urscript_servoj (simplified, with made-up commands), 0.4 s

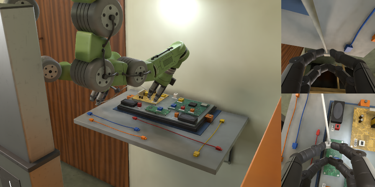R joints 4 -11 77 34 76 -135 39, 495 -123 117, -11 43 -90, 97 23 -1, 8, tips 18 -11 146, 18 13 146, -18 5 145, -18 -5 145. L joints -22 -28 74 49 33 -142 88, 397 168 53, -12 43 -90, -96 -27 0, 6, tips 18 9 145, 18 -14 146, -18 -4 145, -18 4 145. Torso joints 826. Base. Camera -490 -776 618, 74 55 -38, 59 -81 0
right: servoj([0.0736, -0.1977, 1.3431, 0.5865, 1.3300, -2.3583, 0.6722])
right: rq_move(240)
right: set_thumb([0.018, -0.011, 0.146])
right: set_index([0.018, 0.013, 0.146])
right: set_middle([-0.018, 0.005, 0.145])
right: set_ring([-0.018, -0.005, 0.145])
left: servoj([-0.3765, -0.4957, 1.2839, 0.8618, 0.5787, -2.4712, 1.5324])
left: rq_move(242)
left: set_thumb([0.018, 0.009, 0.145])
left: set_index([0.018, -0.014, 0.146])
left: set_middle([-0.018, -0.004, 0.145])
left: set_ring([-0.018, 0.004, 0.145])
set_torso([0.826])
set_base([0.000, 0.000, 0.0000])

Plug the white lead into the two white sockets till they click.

right: servoj([0.0895, -0.1491, 1.2482, 0.6538, 1.1812, -2.1033, 0.8663])
right: rq_move(255)
right: set_thumb([0.018, 0.018, 0.128])
right: set_index([0.018, -0.030, 0.116])
right: set_middle([-0.018, -0.032, 0.116])
right: set_ring([-0.018, 0.032, 0.116])
left: servoj([-0.2623, -0.3979, 1.4821, 0.6990, 0.8766, -2.5889, 1.8462])
left: rq_move(255)
left: set_thumb([0.018, -0.031, 0.114])
left: set_index([0.018, 0.041, 0.094])
left: set_middle([-0.018, 0.044, 0.093])
left: set_ring([-0.018, -0.044, 0.093])
set_torso([0.831])
set_base([0.000, 0.000, 0.0001])
